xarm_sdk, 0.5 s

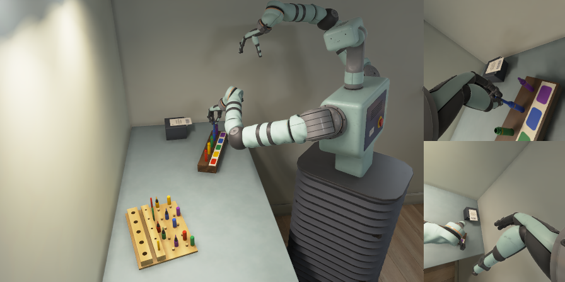R 490 20 496, 0 0 -100, 100 0 0, 81, tips 13 -10 103, 18 89 104, 3 90 105. L 635 91 143, 7 4 -100, -99 -11 -8, 0, tips 13 -35 104, 20 -47 105, 5 -47 105. Base. Camera -313 1270 934, 55 -66 -51, -78 -63 -2
right.set_servo_cartesian([489.7, 20.1, 495.8, 179.8, 0.0, 89.9])
right.set_gripper_position(850)
right.move_thumb(12.6, -10.3, 103.3)
right.move_index(17.8, 89.0, 104.3)
right.move_middle(3.4, 89.6, 105.3)
left.set_servo_cartesian([634.8, 90.5, 142.7, -175.6, 1.6, -83.6])
left.set_gripper_position(0)
left.move_thumb(12.5, -34.7, 104.1)
left.move_index(19.9, -46.5, 105.0)
left.move_middle(5.4, -46.6, 105.1)
base.move(0.0, 0.0, 0.0)

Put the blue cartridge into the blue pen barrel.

right.set_servo_cartesian([489.9, 20.3, 495.8, 179.9, 0.0, 89.9])
left.set_servo_cartesian([634.2, 90.8, 111.2, -175.5, 1.7, -83.6])
left.set_gripper_position(6)
left.move_thumb(12.6, -36.8, 104.1)
left.move_index(19.5, -45.4, 104.6)
left.move_middle(5.3, -45.5, 104.7)
